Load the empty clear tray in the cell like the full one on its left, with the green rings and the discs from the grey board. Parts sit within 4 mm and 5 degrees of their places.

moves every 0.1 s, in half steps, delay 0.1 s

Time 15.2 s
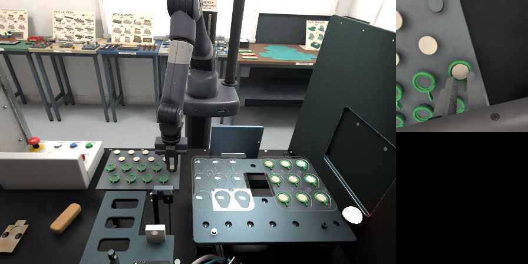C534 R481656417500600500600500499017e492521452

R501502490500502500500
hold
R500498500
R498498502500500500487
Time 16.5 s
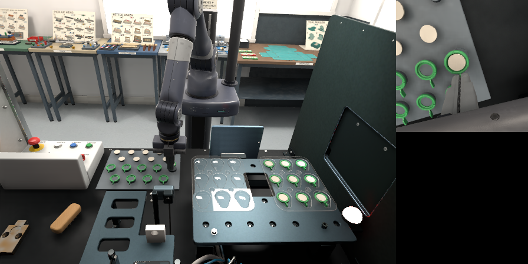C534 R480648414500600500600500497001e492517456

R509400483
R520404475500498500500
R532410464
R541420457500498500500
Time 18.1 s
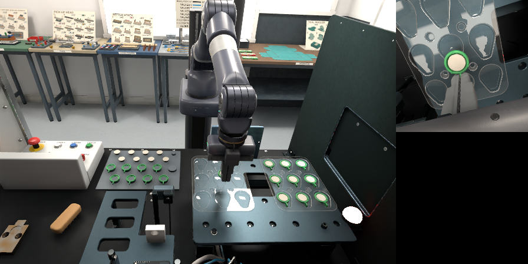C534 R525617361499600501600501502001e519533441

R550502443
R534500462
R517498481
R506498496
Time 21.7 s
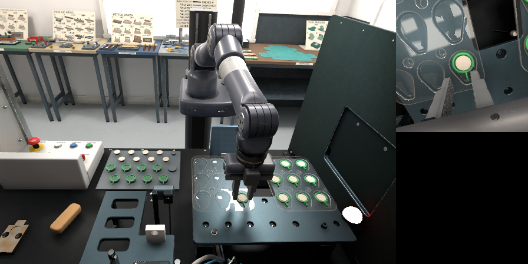C534 R530621358500600500600500502035e521538438

R434486587
R432494591
R432500591
R432500591
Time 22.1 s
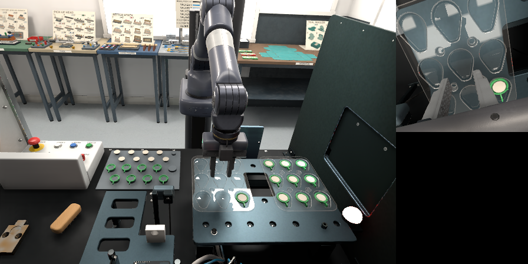C534 R517620374500600500600500503035e515523448

R432500589
R432498591
R432498591
R432502591
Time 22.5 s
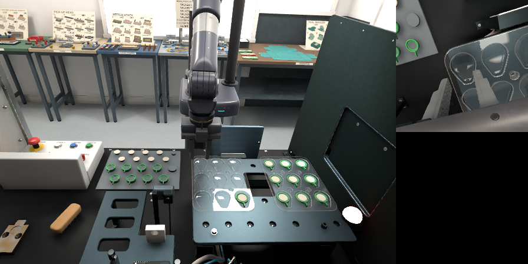C534 R501620396500600500600500503035e506508462

R432510589
R434520587
R439536582500502502500
R441552578
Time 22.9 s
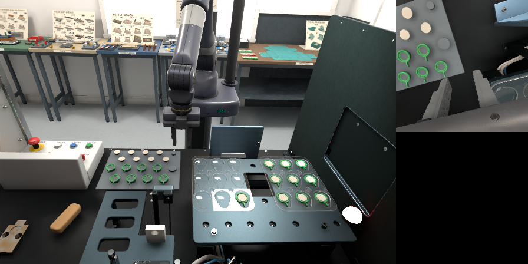C534 R487625415500600500600500502035e500503470

R446564570
R452576563
R460584555
R463588549
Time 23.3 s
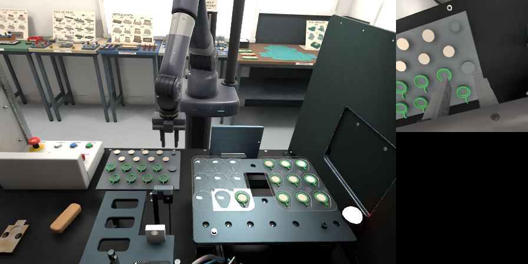C534 R477640428500600500600500502035e491508467

R476574534
R489554517
R496530506
R498508502
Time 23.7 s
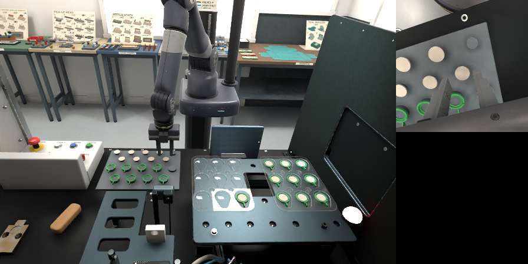C534 R474653433500600500600500502035e486515460

hold
hold
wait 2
R502500500
hold
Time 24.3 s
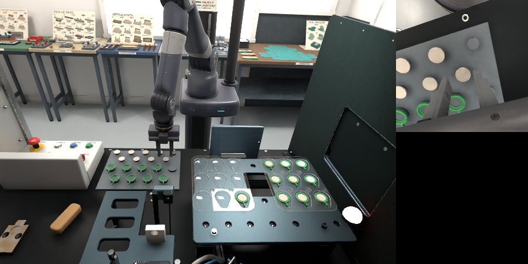C534 R474653433500600500600500502035e486515460

hold
hold
R500512500
R500524500
R500524500
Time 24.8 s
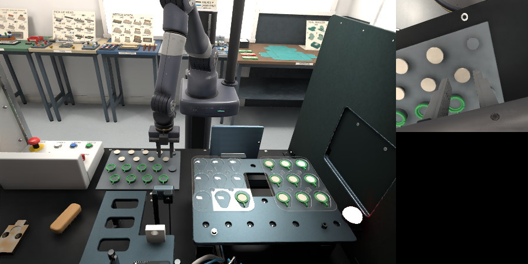C534 R474656433500600500600500502035e485517458

R500516502
hold
hold
R500500500500500500487
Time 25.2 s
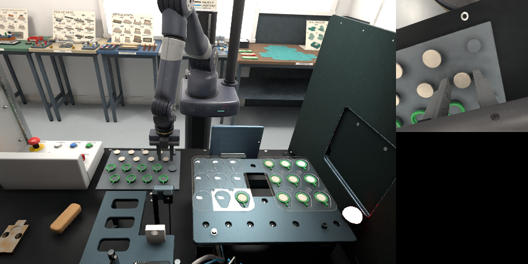C534 R474658433500600500600500502035e484519456

hold
hold
R500498502
hold
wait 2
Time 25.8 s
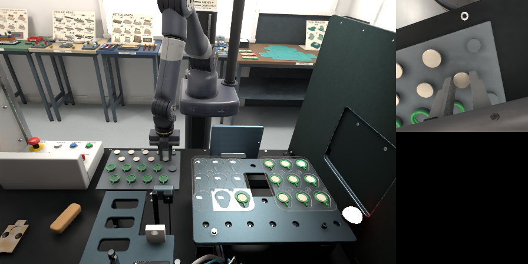C534 R474658433500600500600500502024e484519456

R501486492
R501472478
R501472448
R503480424500498498500
R504490412
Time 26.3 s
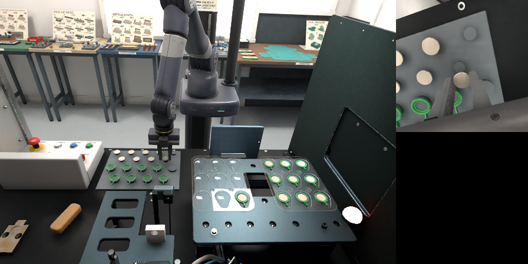C534 R474653425500600500600500502024e487518456

R502498412
R501502430
R503500452
R500498476
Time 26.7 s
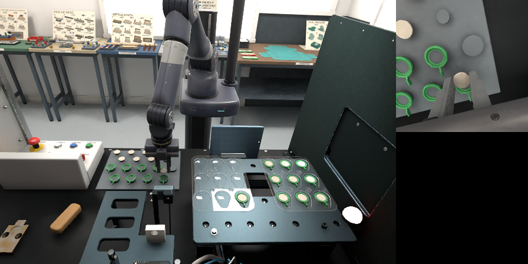C534 R474653408500600501600500503024e489523451

hold
R500500502498500500500
hold
hold
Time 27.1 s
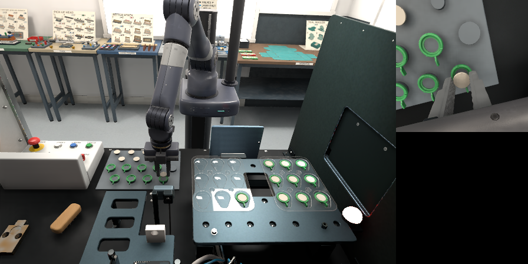C534 R474653406500600500600500503024e489524450

R500508500
R498516500
R498518502
R500510502
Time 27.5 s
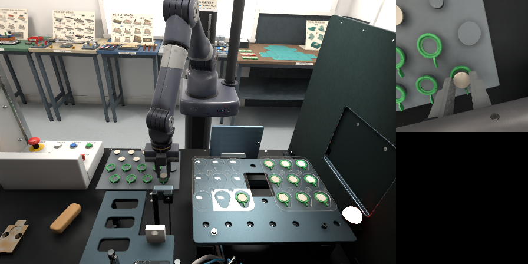C534 R474655406500600500600500503024e488526449

R500504502
hold
R500500502
hold
hold
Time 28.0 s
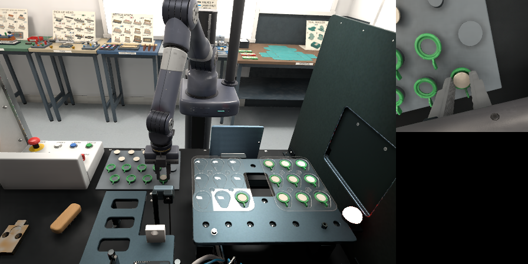C534 R474657406500600500600500503024e488526449

hold
R500498502500502500506
hold
hold
hold
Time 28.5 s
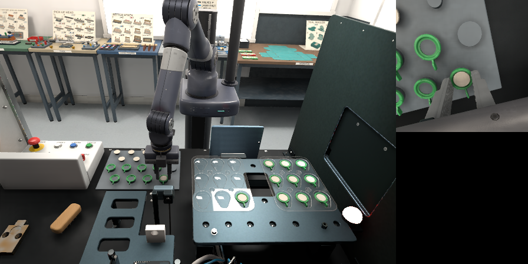C534 R474657406500600500600500502030e488526449

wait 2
R499496492500498500496
R501496482500496500487
R502498474500494500500
R502500472500494500493
R501500480
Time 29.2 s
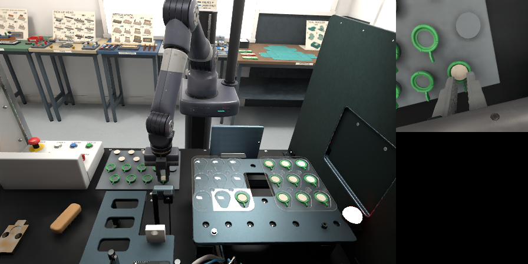C534 R475656401500600500600500505014e489528447

R499500490
hold
hold
R500498502500500500487
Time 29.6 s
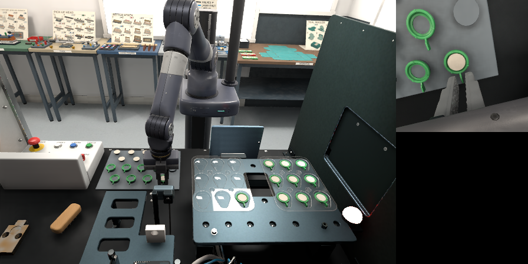C534 R475657399500600500600500506013e489529446

hold
hold
hold
hold
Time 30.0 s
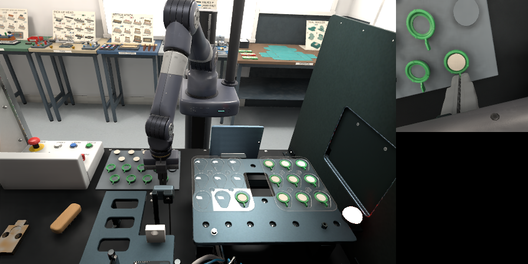C534 R475657399500600500600500506001e489529446

hold
R502480500
R504456498
R509428491
R517410485
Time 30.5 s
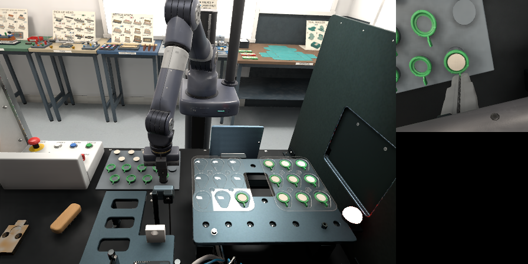C534 R476648398500600500600500506001e491524450

R526404476500502500500
R534408470
R541412459
R549422453500502500500
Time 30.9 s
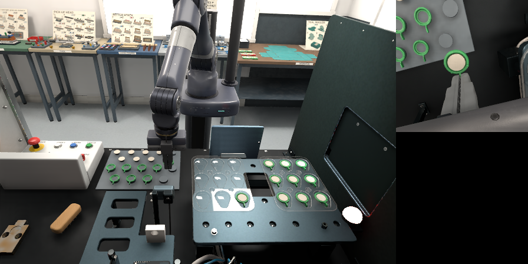C534 R482628391500600500600500505001e497516455

R556436444
R564450438
R568472433
R571486429500502500500
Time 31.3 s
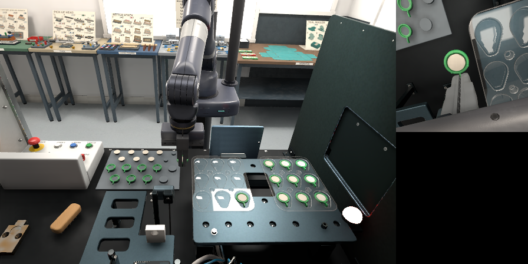C534 R496617377500600500600500504001e504519451

R573498427
R575502427
R571506429
R568504431
